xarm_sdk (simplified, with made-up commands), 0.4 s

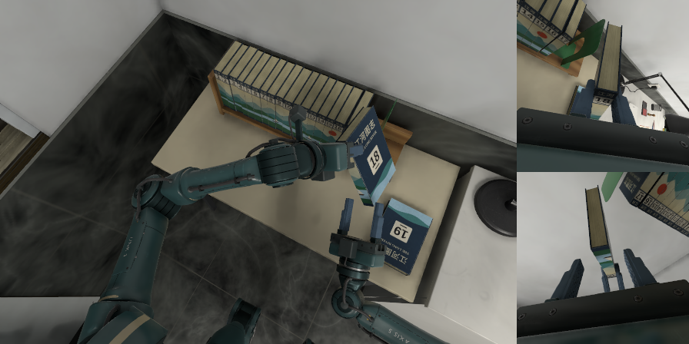R 516 -16 1030, 92 28 28, -4 77 -64, 62. L 580 64 1119, 70 -43 -57, 5 -77 64, 25. Base. Camera 262 58 1695, 30 24 -92, 49 -87 -7
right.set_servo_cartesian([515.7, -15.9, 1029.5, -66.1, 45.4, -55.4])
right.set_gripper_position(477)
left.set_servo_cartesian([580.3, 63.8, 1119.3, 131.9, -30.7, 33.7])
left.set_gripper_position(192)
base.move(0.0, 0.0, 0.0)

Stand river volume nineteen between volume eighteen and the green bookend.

right.set_servo_cartesian([510.7, -59.3, 979.9, -88.1, 35.7, -70.4])
left.set_servo_cartesian([576.0, 59.1, 1083.1, 145.8, -44.6, 26.1])
left.set_gripper_position(11)
base.move(0.0, 0.2, 0.0)
